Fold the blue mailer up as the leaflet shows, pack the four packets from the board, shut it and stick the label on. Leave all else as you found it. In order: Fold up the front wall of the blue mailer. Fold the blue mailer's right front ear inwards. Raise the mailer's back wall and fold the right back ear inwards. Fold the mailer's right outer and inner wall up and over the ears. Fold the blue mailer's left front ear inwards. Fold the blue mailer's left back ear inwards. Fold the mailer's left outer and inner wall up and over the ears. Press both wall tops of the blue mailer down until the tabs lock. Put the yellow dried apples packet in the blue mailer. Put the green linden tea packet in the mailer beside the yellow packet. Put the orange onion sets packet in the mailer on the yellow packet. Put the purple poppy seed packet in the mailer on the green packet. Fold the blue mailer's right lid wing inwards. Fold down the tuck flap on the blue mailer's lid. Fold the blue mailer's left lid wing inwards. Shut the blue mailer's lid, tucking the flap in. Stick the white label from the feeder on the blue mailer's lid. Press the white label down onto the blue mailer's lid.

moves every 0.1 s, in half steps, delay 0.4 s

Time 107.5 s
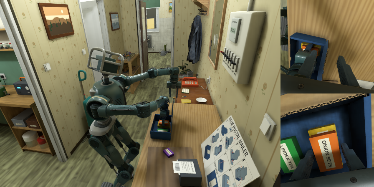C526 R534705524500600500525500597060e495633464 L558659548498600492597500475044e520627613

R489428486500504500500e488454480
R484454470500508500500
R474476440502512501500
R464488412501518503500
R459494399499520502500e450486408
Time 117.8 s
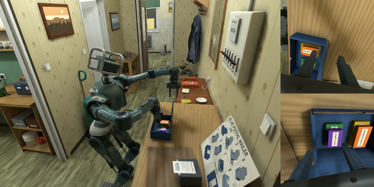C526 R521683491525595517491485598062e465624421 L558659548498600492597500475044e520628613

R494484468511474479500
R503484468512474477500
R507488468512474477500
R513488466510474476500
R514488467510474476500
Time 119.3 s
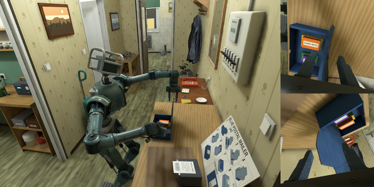C526 R531672463542552574416492554062e434641406 L553662529499600496597500475044e523627599

R550510525502492492500e554528527 L488506453
R531516549500498496500
R515510541 L499500502
L499500502
hold
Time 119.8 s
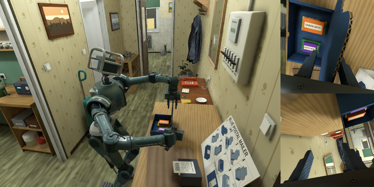C526 R550673464537542583409500541062e455648413 L549664511500600500597500475044e521626579

hold
hold
hold
L500500500500500500460
L500500500500500500460
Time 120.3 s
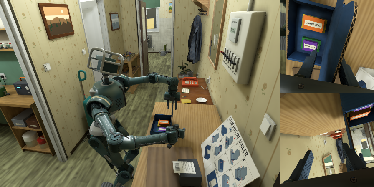C526 R551674467538542582409500541062e456649415 L549664511500600500597500475044e521626579

L500500500500500500460
L500500500500500500466
hold
hold
hold
hold
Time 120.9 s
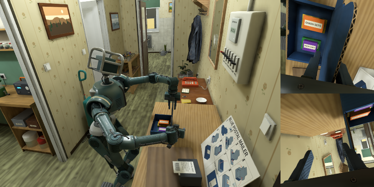C526 R551674467538542582409500541062e456649415 L549664511500600500597500475016e521626579

L497506501
L495514502
L495518502
L497520501
R488502505499498502500
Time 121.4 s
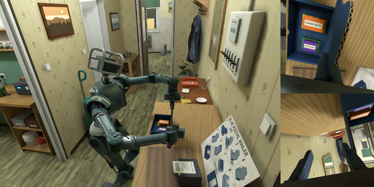C526 R551674467538542582409500541062e456649415 L549664511500600500597500475003e521626580

R463502515
R451502527500494500500
R454504533500488500500
R465508543497484501500
R474512552494478504500
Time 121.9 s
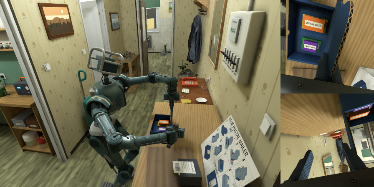C526 R548674468537543583409500541062e453649413 L548664511501600500597499475002e522626580

R489520557491478504500
R506528555486486506500e544490520
R517532551484494505500e541488521
R521530551482498504500e542490523
R518526540487500504500e535490520
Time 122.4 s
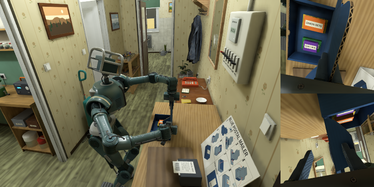C526 R538676481524547585404501527062e454650413 L548664512501600500597499475002e522626580

R511514519
R504504504 L500520500
hold
hold
R503500499500500500460
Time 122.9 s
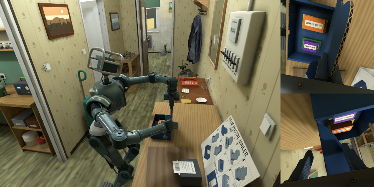C526 R542683491520557579403500524062e463647418 L548664512501600500597499475002e521626580

R503500499500500500460
R504500500500502500460
R504502500500502500460
R504502497500500500460
hold
hold
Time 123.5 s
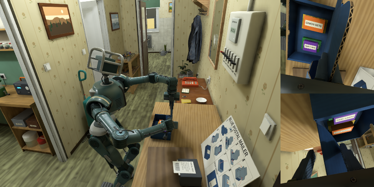C526 R542683492520558579403500524044e463647418 L548664512501600500597499475002e522626580

hold
hold
hold
R500506500 L500514500
R500512500 L500506500
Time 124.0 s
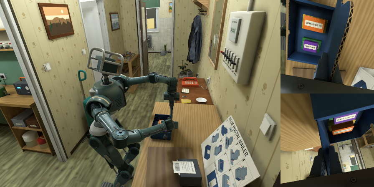C526 R542683492520558579403500524007e463647418 L548664512501600500597499475002e522626580

R500516500 L500500500
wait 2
L500500500501500503540
L500500500501500503540
L500500500500500500540
L503500499500500500540
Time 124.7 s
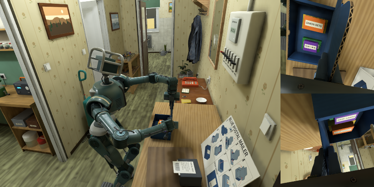C526 R542683492520557580403501523007e463647419 L548664512501600500597499475002e522626580

L503500499500500500537
hold
hold
hold
hold
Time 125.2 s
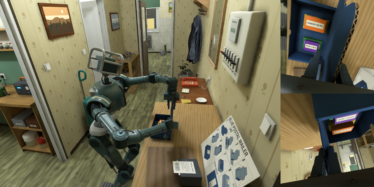C526 R542683492520557580403501524006e463647418 L548664512500600500597500475038e521626580

hold
L502484501492500503500
L500450500477500506500
L500426500467500508500e503482542
L500422500466500510500e501486543
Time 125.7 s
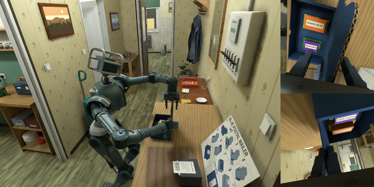C526 R542683492520557580403501524006e463647418 L548664511500600499597500475062e521626580

L502426501466500510500e502490537
L504432500469500509500
L516450495476500508500
L538474488487500504500
L555496481495500502500
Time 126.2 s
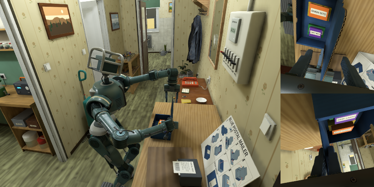C526 R542683492520557580403501524006e463647418 L548646512493596472597500475062e522623590

L563506478497500501500
L551524479496500500500
L525548481490500502500
L502552487
L488536494496498500500
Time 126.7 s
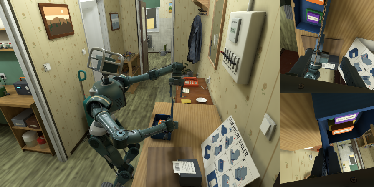C526 R542683492520557580403501524006e463647418 L558639508489591460597501475062e521621583

L470520501500498500500
L452512511507500499500e505506534
L444520514515502497500e502500532
L444542514520502497500e503508521
L454562510521500497500e503516513
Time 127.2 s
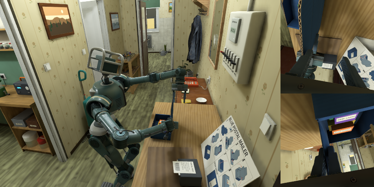C526 R542683492520557580403501524006e463647418 L556649506489589456597500476061e523629586

L470574507520500497500e503520508
L490570502518500496500
L509566496518500496500
L519554494515500497500
L513530496
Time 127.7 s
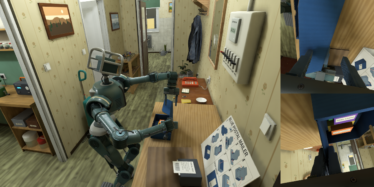C526 R541683492520557580403502523007e463647418 L545659509493595470597500475061e523631592

hold
hold
hold
L505504498500500500460
L505504498500500500460
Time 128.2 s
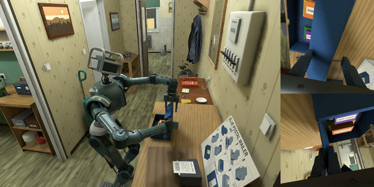C526 R542683492520556580403501524006e463647418 L546668508495598480597500475062e523633588

L505502498500500500460
L505502498500500500460
L505502498499500497461
hold
L503500499500500500500
hold
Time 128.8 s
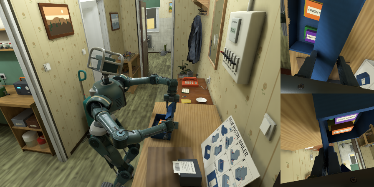C526 R542683491521556580403501525006e463647418 L546669508494598480597501475035e523633588

hold
hold
hold
hold
hold
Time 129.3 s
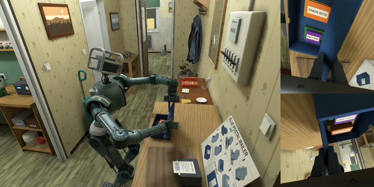C526 R542683492521556580403501525006e463647418 L546669508494598480597501475016e523633588

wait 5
L504500497
hold
hold
hold
L503500499499498497540
L503500499499498497540
L504500497499500497540
L503504499500500500536
hold
hold
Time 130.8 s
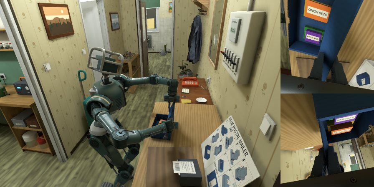C526 R542683492521556580403501525006e463647418 L547669508494598480597500475022e523633587

hold
hold
L503484508498500499500
L504448527496500500500
L511436548492500503500
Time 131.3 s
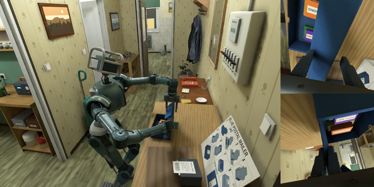C526 R542683492521556580403501525006e463647418 L547668508494598480597500475062e523633587

L519458568490500502500
L525480582490500502500e497504577
L529492593489500504500e491508588
L532498597487500504500
L533506595481500506500
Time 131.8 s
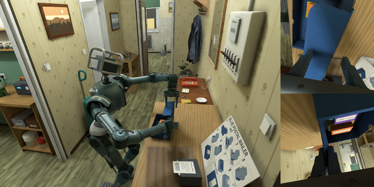C526 R542683492521556580403501525006e463647418 L549658518494596474597500476062e523630597

L534512589474500507500
L534516580467500508500
L532520561464498509500
L534522540464494509500
L533522519465492507500
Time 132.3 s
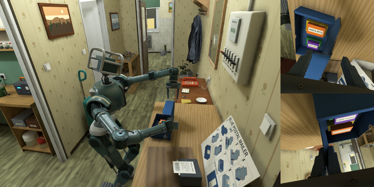C526 R542683492521556580403501525006e463648418 L556658542490592461597500476062e519637621

L531522505465490507500
L531522496465488507500e488530514
L532522494466488505500e488534510
L532524494466488505500e489542504
L530526490466488505500e488544501
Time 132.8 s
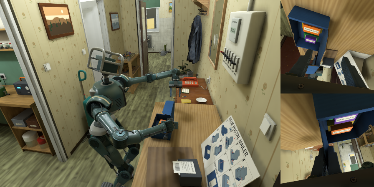C526 R542683492521556580403501525006e463648418 L564663554487572432598499480062e513649632

L518530478473490504500
L498536459485494503500
L482532455
L469520469499502502500
L456512485500504500500
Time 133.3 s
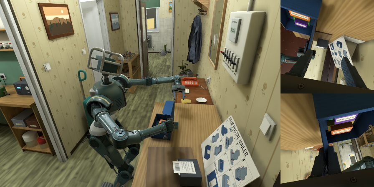C526 R542683492521556580403501525006e463648418 L572671551493545411600499492062e510659633

L442506491500506500500
L436504481500514500500
L438502462500524500500e506498492
L452502449502524501500e518500473
L469502437502516501500e522504462
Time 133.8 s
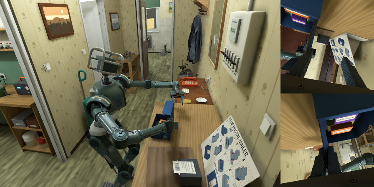C526 R542683492520556580403501524006e463648418 L563675544491542410600500490062e506664636

L480500429
L487498428
L492500445
hold
hold
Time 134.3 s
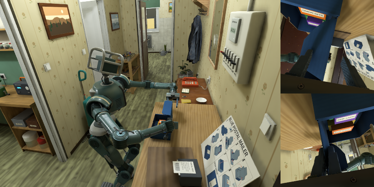C526 R542683492520556580403500524006e463648418 L552676532478542412597500476062e510665629

L504502502
hold
hold
L503502499500500500460
L503502499500500500460
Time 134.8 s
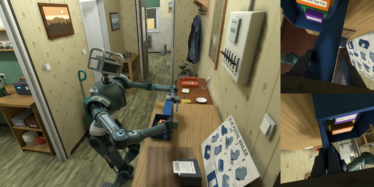C526 R542683492520556580403500524006e463648418 L550675523478542412597500475062e512665625

L502502501500500500460
L504502502500500500460
L504500502500500500460
L504500502500500500464
L502500501
hold
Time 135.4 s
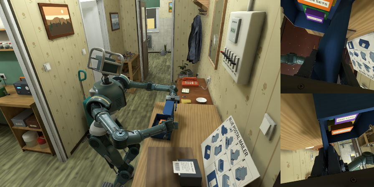C526 R542683492521556580403501525006e463648418 L550675522477542412597500475032e512666625

hold
hold
R499510497 L504504497
R499504497 L504512497
R499500497 L504516497
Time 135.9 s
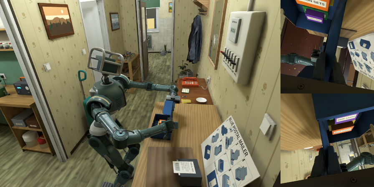C526 R542683492520556580403500524006e463648419 L550675523476542413596500473010e512666624

hold
hold
R499500497497502501540
R499500497497502501540
R501500498500502500539 L503516499
R502500501500500500500
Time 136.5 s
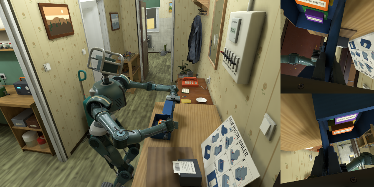C526 R542683492520557580403500524006e463648419 L550675523475542413596500473009e512666624

R502502501
hold
hold
hold
R496488482
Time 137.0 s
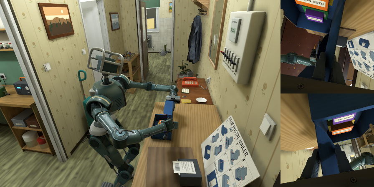C526 R542683491520557579403500524045e463647418 L551675523477541412597499475009e512666624

R487466451497502501500
R480450429493504501500
R477444426492502503500
R479438440488500505500e472460484
R486428466481500506500e493446496
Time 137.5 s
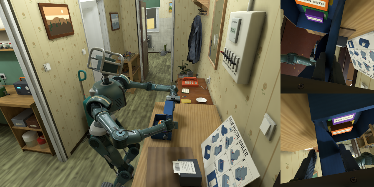C526 R540680486521558579403500525048e460646416 L551675523477541412597499475009e512666624

R490422488474500507500e508440506
R494422504471500508500
R501436521476500508500
R510464543484500505500
R517486564489500504500 L500514500
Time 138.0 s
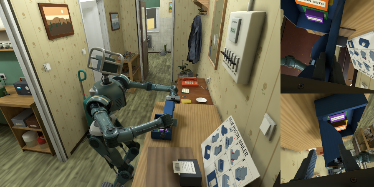C526 R535663474520568571404500527048e455634413 L551675523477541412597499475009e512666624

R521500582494500504500e548476538 L500510500
R523508588495500502500 L498508499
R523510583
R519516568497500501500
R515528546
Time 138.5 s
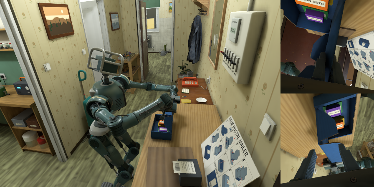C526 R537652487516581557404500527048e465624421 L551675522477541412597499475009e512666624

R503536526
R491536513
R487528507e493504492
L500508500
R494522504
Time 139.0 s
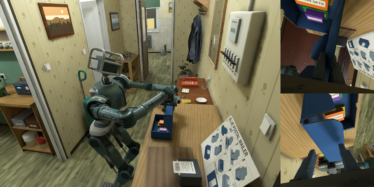C526 R542658503515582555404500527048e474624429 L551675523477541412597500475009e512666624

hold
hold
L494508504503498504540
L485506508503498504540
R497520501499498506500 L477506511503498504540
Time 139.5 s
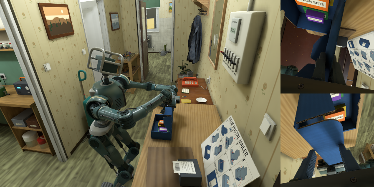C526 R540659504518581555404502528049e473624428 L550675523477542412597499474009e512666624

R499520502 L478504512501500503540
L485502517504502502532
L492498529507502499500e495480524
L507494557513502497500
L519488581518502496500
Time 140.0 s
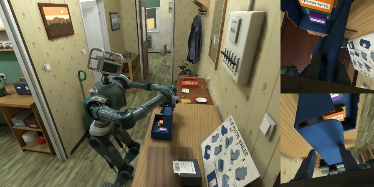C526 R540659504517581556404502527048e473624428 L547676524478542412597499476040e510667628

L521484587526502493500
L517482578530502493500
L508480560533502492500
L503480542531502491500
L503488524521500495500
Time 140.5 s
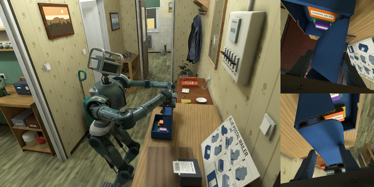C526 R540659504517581555404502527048e473624428 L548674539478552418597500474062e507659637

hold
hold
hold
hold
hold
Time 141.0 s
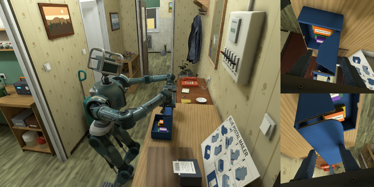C526 R540659504517581555404502527048e473624428 L549669551482572433597500474062e508652639

hold
L501504498
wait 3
R498502499500494504500
R501486498500490504500
R511482496
R519488494499498502500
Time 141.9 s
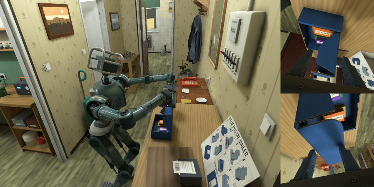C526 R540659504517581555404502527048e473624428 L549669551482572433597500474062e508652639

R522500493
R521510495
R513520497
R504526500
R501520498
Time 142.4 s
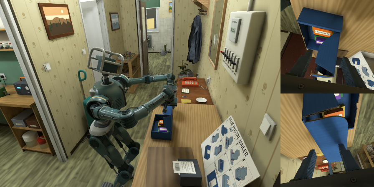C526 R543656503513582556403500523048e476624431 L549669551482572433597500474062e508652639

hold
R501504498
hold
R501502498499500502500
R501498498503500515500
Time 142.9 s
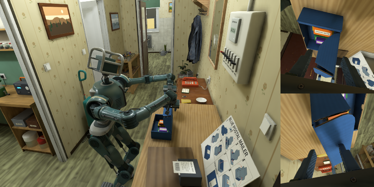C526 R545660503513582556403500523048e477626431 L549669551482572433597500474062e508652639

R503494499506500528500
R502490501508500533500e528498534
R498490504509500531500e526496533
R491492504505500521500
R485498503
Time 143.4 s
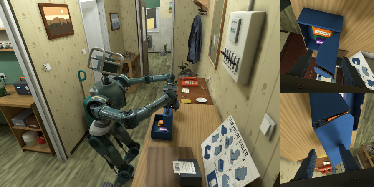C526 R545660502504582558403488523048e479627434 L549670551482572433597500474062e508652639

R485500503
R487502503499500497500
R492506503497500485500
R496510500492500471500
R496512500491500464500
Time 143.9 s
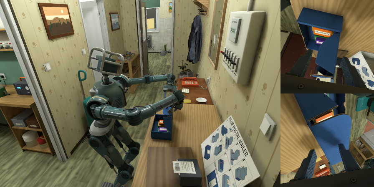C526 R543658503491579561407472522048e481626437 L549669551482572433597500474062e508652639

R496514500492500467500
R497510501497500480500
hold
hold
R500502500
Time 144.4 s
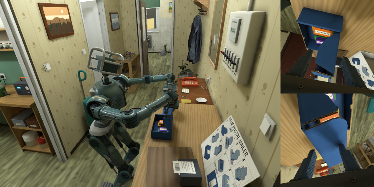C526 R541661503511582556403497523048e475626430 L549669551482572433597500474062e508652639

R497504501499500497500
R480516503496500487500
R462530508491500473500e463492468
R455534509490500466500
R454534510492500467500
